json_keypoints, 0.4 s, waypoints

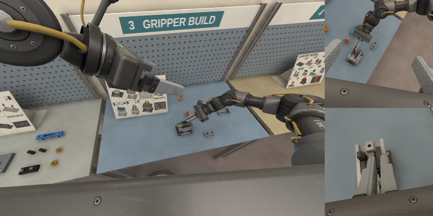R 484 -201 976, -11 76 -64, 99 14 0, 7. L 335 -17 1449, 32 -74 -59, -88 -47 12, 110. Base. Camera 124 -5 1612, 59 -4 -80, -6 -100 0
{"right": {"points": [496.4, -291.5, 1053.2, 470.2, -202.5, 975.9, 497.0, -198.7, 975.9]}, "left": {"points": [296.6, 72.2, 1519.6, 277.9, -47.5, 1456.7, 391.9, 13.3, 1441.6]}, "base": [0.0, 0.0, 0.000]}

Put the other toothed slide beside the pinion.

{"right": {"points": [497.2, -292.0, 1044.3, 473.2, -202.9, 967.0, 493.1, -199.7, 967.0]}, "left": {"points": [296.7, 72.4, 1519.6, 278.0, -47.2, 1456.6, 392.0, 13.5, 1441.6]}, "base": [-0.1, 0.0, 0.000]}
